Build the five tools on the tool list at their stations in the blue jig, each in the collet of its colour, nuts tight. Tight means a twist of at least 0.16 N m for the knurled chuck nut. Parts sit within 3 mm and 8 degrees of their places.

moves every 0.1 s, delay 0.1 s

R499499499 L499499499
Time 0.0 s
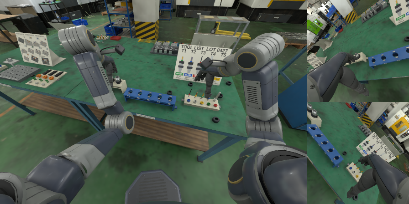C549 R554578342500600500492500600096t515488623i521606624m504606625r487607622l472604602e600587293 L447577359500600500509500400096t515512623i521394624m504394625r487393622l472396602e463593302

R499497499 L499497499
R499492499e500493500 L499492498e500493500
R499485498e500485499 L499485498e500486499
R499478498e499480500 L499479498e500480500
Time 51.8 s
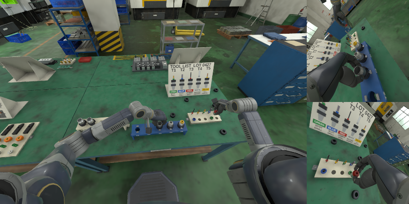C549 R603638348500600500535500594017t515531624i524563625m506562625r490543556l478542551e602609248 L507648331501600508404504472023t518472624i524433625m506435625r490457556l478458551e414608285

Rt501515495i499492497m499492497
Rt501514496m500493497 Lt501476492i498515495m500508497
Ri499493497 Lt501478493m500507498
Ri499493498 L498498498501501500500t501479493i498514496
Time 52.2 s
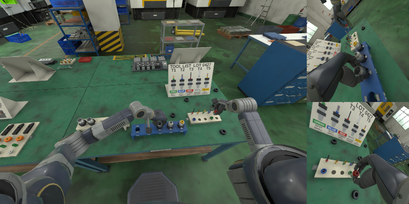C549 R603638348500600500535500594017t514531624i524563625m506562625r490543556l478542551e602609248 L507649331501600508404504472023t517472624i524433625m506434625r490457556l478458551e414608285

Rt501515495m499492497 L498498499501503500500m500507498
Rt502516495i499492498 L498500499500503499500t502480494i497513496
L499503499t502481494
L499506499m500507497
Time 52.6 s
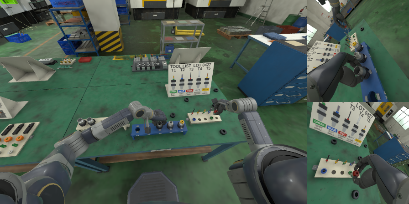C549 R603638348500600500535500594017t515531624i524563625m506562625r490543556l478542551e602609248 L507649332502600508403504475023t516472624i524433626m506434626r490457556l478458551e413608285

L499507499
L499505498
Lt501479494i498514496
Rt501515496 Lt501478493m500507498
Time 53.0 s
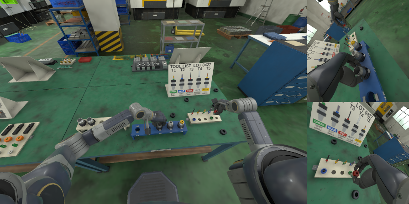C549 R603638348500600500535500594017t515531624i524563625m506562625r490543556l478542551e602609248 L507652332503600508403505475023t516472624i524433625m506434625r490457556l478458551e414610284

Lt501477492i498515495m500508497
hold
R492498497500498500500t501514496i498493498m500493498 L499500499t500489497i499508498m500504499
R481497495500494500500t501513496m500494498e500500499 Lt500501500i499500500m500501500
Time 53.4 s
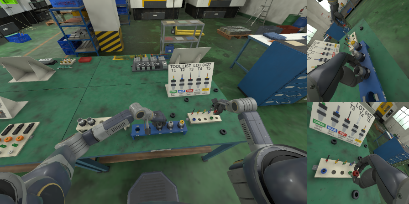C549 R603638348500600500535500594017t515531624i524563625m506562625r490543556l478542551e602609248 L507652332502600508403504475023t516472624i524433625m506434625r490457556l478458551e414610284

R468497493500491500500t500512497i498494498e499501498 L499500499500499500500t500501500i500498500m500498500
R458496492500489500500t500511497m500495498e497503499 L498500499500498500500t500502500i500497500m500497500
R451495490500487500500t500510497i499494498e495505502 L498498499498499501500t500503500i500496500m500496500
R445495489500487500500e494506504 L499494500493501502500t500508500i500493500m500492500r500501502l500501501
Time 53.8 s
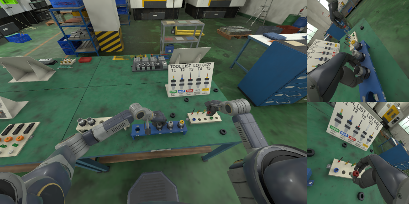C549 R587637345500600500521500598017t515531624i523563625m506562626r490543556l478542551e601610247 L507652332502600508404504473028t516474624i524430626m506431626r490457556l478458551e414610284

R442496489500488500500t500510497i499495499e494505508 L500488500492502502500t499509500i500491500m500490500r500504504l501503503
R442496489500488500500e494505512 L500483499i500495500m500493500r500501505l500501504
R442496488500487501500t501511497e494505516 L490479499499497500500m500497500r500501503l501501503
R442496488500487501500i499494498e494504520 L474474500500490500500r500499505l501501506
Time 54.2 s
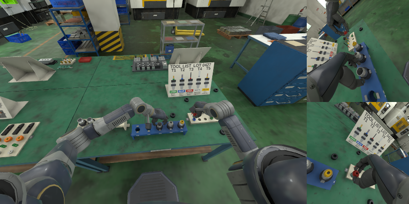C549 R562636341500600500501500600018t515530624i523564625m506562626r490543556l478542551e598613250 L507647331500600500403500474046t515483624i524422626m506422626r490459560l478460554e415606288

R441497487499487500500e492504524 L458478501500484500500
R441498488500488500500e489504527 L445489502500480500500
R441499489500488500500t500511497e487504529 L439496503500479500500r500500502
R442500488500487500500e484503531 L438497503500478500500
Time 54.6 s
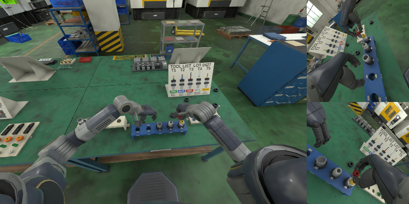C549 R536635336500600500482500598018t515530624i523564625m506562626r490543556l478542551e595615260 L487639333500600500413500450046t515484624i524422626m506422626r490459564l479461559e404607280

R446501489500487501500e483502529 L439497503500478500500r500501501
R453504490500488501500e484501526 L440498503499478500500r500501501
R463506492500489500500 L440498503499478501500e487502466
R475508494500492501500 L440497503500478501500e490501469
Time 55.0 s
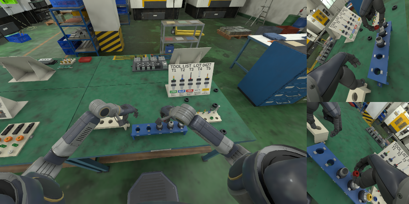C549 R514636332500600500463501593017t515531624i523564625m506562626r490543556l478542551e588616273 L460638335501600500435500424046t515484624i524422626m506422626r490460566l479461559e396611261

R487507497500496501500 L439497503500478501500e493501472
R496503498 L439498503500478501500e496501476
L440498503500478500500e497500480
R501499499 L440499504500478500500e498499484
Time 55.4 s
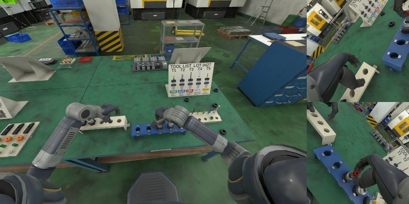C549 R508639331500600499458501591017t515531624i523564625m506562626r490543556l478542551e585617276 L432637337501600500465500406046t515484624i524422626m506422626r490460566l479461559e393611247

L440500504500478501500e498498488
L440501503500478501500e498498491
L443503503500478501500e498498495
L450504502500478501500
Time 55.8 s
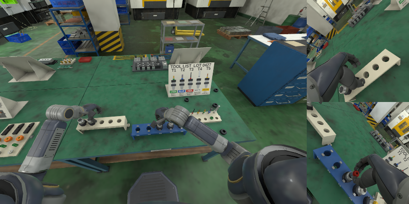C549 R508639331500600499458500591017t515531624i523564625m506562626r490543556l478542551e585617275 L405638339501600500499500400046t515484624i524422626m506422626r490460566l479461559e392611240

L461506501500481500500
L475508501500487500500
L486507500500492501500
hold
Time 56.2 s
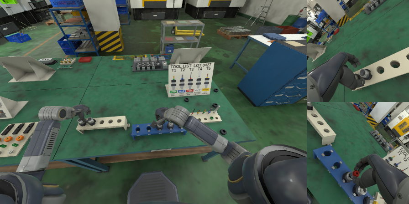C549 R508639331500600499458500591017t515531624i523564625m506562626r490543556l478542551e586617275 L389641340501600500524499403046t515484624i524422626m506422626r490460566l479461559e392612240

L500500499
hold
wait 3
R502500499 L502498500
L503498500
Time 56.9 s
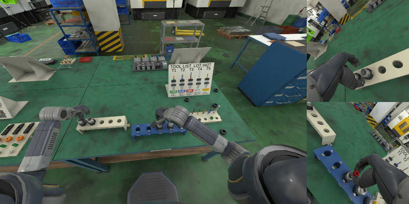C549 R508639331500600499458500591017t515531624i523564625m506562626r490543556l478542551e586617275 L389642340500600500525500403046t515484624i524422626m506422626r490460566l479461559e393612240

hold
hold
hold
R500504500 L500508499t500497499i500502499m500502499
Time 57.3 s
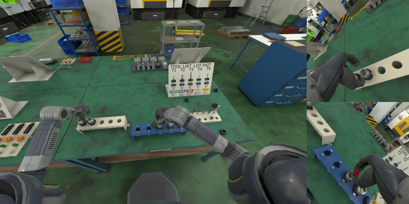C549 R509639331500600499458500591017t515531624i523564625m506562626r490543556l478542551e586617275 L389641340500600500525500403046t515484624i524422626m506422626r490460566l479461559e393612240

R500509501 L500516499t501488498i499507499m500507498r500500498l500499499
R501512500 L501519498t500496500i500502500m500503500r499500500l500499500
R501512499 L501518498t501488499i499506500m500506499r500500498l500499499e505504496
R501510499501500500500 L501514499t499505501i500499500m501499501r500500501l500500501
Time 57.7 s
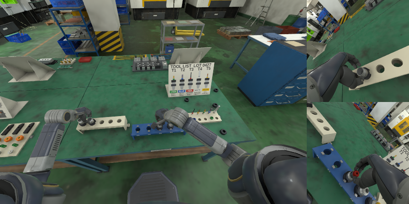C549 R509643332500600499458500591017t515531624i523564625m506562626r490543556l478542551e586618273 L389649340500600500525500403035t516477624i523426625m506426625r490460565l479461559e395614239

R501507499 L500509499i500499500
R501503499 L500504499
Lm500499500
hold
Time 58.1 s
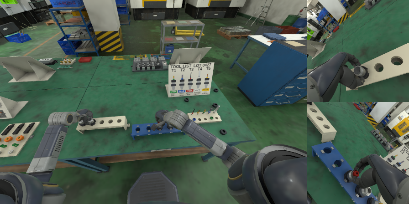C549 R509646332500600500458500591017t515530624i523563625m506562625r490543556l478542551e586618271 L389652340500600500525500403040t515481624i523426625m507426625r490460566l479461560e396615238

hold
Rt500506498i500497499m500497499 Lt500491500i500508500m500509500
Rt500501500i500499500m500499500 Lt500495500i500502500m500502500
Rt500499500i500502500m500502500 Lt502481495i499509498m499509497r500500498l500500498
Rt500498500i500503500m500503500 Lt500496500i501500500m500501500r500500501l501500500
Rt500497500i500504500m500505500 Lt500502500i500499500m500499500r500500501
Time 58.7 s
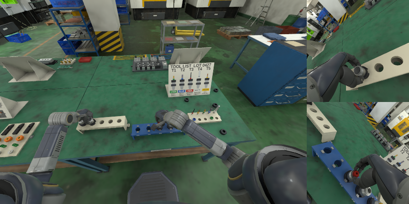C549 R508646332500600500458500591020t515529624i524564625m506562625r490543556l478542551e586618271 L389652340500600500525500403028t515473624i523430625m506430625r490460566l479461559e397615238

R501500499t500492500i500508500m500511500r500499502l500499501 L501499499t501487497i499508499m500507499r500500499l501500500
Rr500500504l500500503 Lt503469488i498517495m499516494r500500497l500500497
R501500499r500499504l500499503 Lt504467486i498518495m499517493
Rm501502500r500498507l501498506 Lt503470488m500515494r500500497
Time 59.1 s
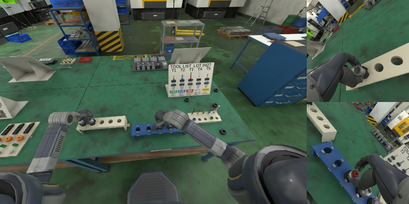C549 R509646332500600500458500591034t515523624i524571625m506572625r490542558l478541552e586618271 L389652340500600500525500403024t515471623i523431625m506432625r490460565l479461558e397615238

Rr500498505 Lt503470488m500515494r500500497l501499498
R501496499r500500503l500500503 L501495499t503470487i498517495l501499498
R501490499r500500502l500500502 L501488499t503468487i498518495m500516494r500500497l501499498
R511486502500504500500 L500479500t503468486l500500498
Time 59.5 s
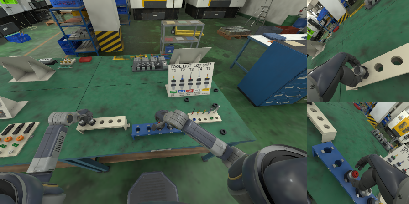C549 R509646332500600500458500591038t514521624i524573625m507574625r490541564l479539558e586618271 L389652340500600499525499403023t515470623i524432625m506433625r490460561l479460555e397615238

R530486508500511500500 L501471499t504467485i497519494m500517493r500499497l500500498
R547489514501518500500r500499501 L502464498t504468486i497518494l500500498
R556493517501523500500e510499484 L502459499t504471488i497516495m499515494r500499498l500499498e484484508
R560496518500525500500e508499486 L513463498500504500500t503472489i497515495m499514494r500499498e485486508
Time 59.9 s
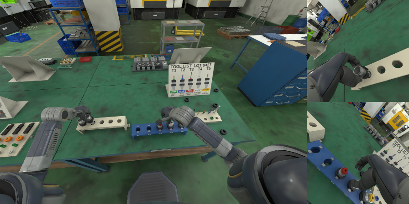C549 R520640335500600501473499596038t515521624i524573625m507574625r490541565l478539559e588618268 L389641340500600500525500403022t515470624i525432625m506433625r490459558l479460553e393612240

R560499518499526500500e505500488 L534472496500511500500t503474490e492492506
R559505518500526499500e502501490 L550481495500518500500i498514496m500513495r499499499l500499499e497496506
R557512518500526499500e500502491 L555487494500523500500t503475491r499499499e498497507
R554521516500526500500e496505492 L557491493500525500500e498498509
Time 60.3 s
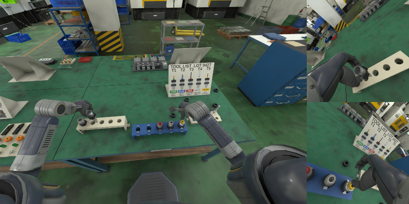C549 R546640344500600500512500599038t515521624i524573625m507574625r490540566l478539559e591618261 L402629339500600500510500400023t515470624i524432625m505433625r490458556l478459551e389608242

R550530515500525500500e492507493 L557492493500525500500r500499499e499497512
R545534514501525499500e491506498 L556494493500525500500e499497516
R539532512501526499500 L556495493500525499500e500496520
R530526509501522499500 L557496493500524499500t503476491i497513496m500511495e500495523
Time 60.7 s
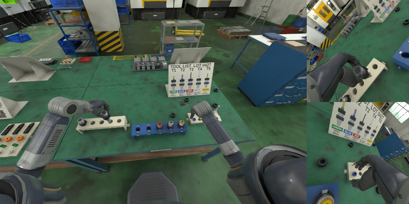C549 R569652351500600500550500587038t515521624i524573625m507574625r490540566l478539559e588620258 L427626336499600500471500404023t515471624i524432625m505433625r490457556l478458551e389607248

R519520506500515499500 L557496493500524500500
R511513503500509500500 L556497493500525500500
L556498493500525499500
L556499493500525499500t502474490i498515495m501512495e510494535
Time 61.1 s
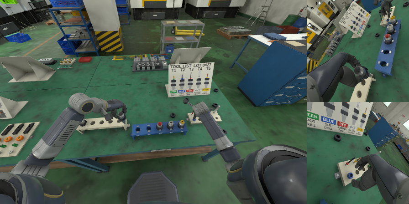C549 R579662354500600499570500571038t515521624i524573625m507574625r490540566l478539559e585621261 L452626334499600500437499422023t515471624i523432625m505433625r490457556l478458551e390605259

L556500493500525499500e513492537
L552502494500524499500e517492536
L546504495501524499500e519493532
L536506495501521499500e517495525
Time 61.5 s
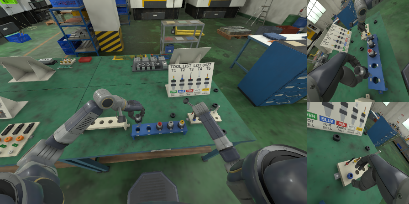C549 R579662354500600500571500571038t515521624i524573625m507574625r490540566l478539559e585621261 L477627331500600499412499452023t515471624i523432625m506433625r490457556l478458551e396602276

L524507496500515500500
L512506498500509500500t503473490m499513495
L504502498
hold
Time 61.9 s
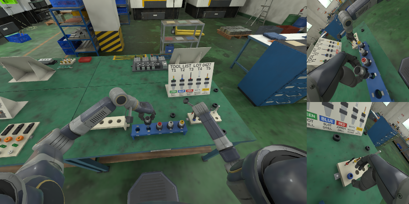C549 R578662354500600500570500571038t515521624i524573625m507574625r490540566l478539559e585621260 L489630330499600500403499475023t515471624i523432625m506433625r490457556l478458551e402600284

hold
hold
hold
hold
